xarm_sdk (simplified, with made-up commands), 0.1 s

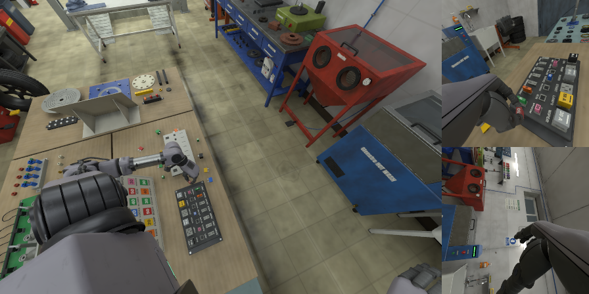R 509 -376 1269, 72 -62 -30, 67 53 52, 96, tips 15 -12 123, 26 105 124, 5 106 125, -16 106 122, -40 102 103. L 215 342 946, -31 -7 -95, -55 83 12, 1, tips 14 -35 124, 21 -57 126, 5 -45 63, -12 -43 56, -28 -41 51. Base. Camera 201 51 1763, 31 38 -87, 78 -63 0
right.set_servo_cartesian([508.5, -375.8, 1269.4, 120.4, 53.3, 74.6])
right.set_gripper_position(850)
right.move_thumb(15.0, -12.1, 123.1)
right.move_index(25.9, 105.4, 124.4)
right.move_middle(5.0, 106.4, 125.3)
right.move_ring(-16.1, 106.2, 121.7)
right.move_little(-39.7, 102.0, 103.2)
left.set_servo_cartesian([215.4, 342.5, 945.6, 173.0, -17.3, -144.5])
left.set_gripper_position(12)
left.move_thumb(14.5, -34.6, 124.2)
left.move_index(21.3, -57.1, 125.7)
left.move_middle(5.0, -44.8, 62.6)
left.move_ring(-11.8, -43.3, 55.8)
left.move_little(-27.8, -40.6, 50.8)
base.move(0.0, 0.0, 0.0)

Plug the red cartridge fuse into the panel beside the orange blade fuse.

right.set_servo_cartesian([508.6, -375.8, 1269.4, 120.4, 53.3, 74.6])
right.move_thumb(15.0, -12.0, 123.1)
right.move_ring(-16.1, 106.2, 121.8)
left.set_servo_cartesian([200.1, 318.2, 948.7, 173.2, -17.8, -154.1])
left.set_gripper_position(0)
left.move_thumb(18.2, -51.9, 118.4)
left.move_index(20.3, -40.0, 118.7)
left.move_middle(5.0, -44.5, 63.1)
left.move_ring(-11.7, -43.4, 55.8)
left.move_little(-27.7, -40.7, 50.8)
base.move(0.1, 0.1, 0.0)
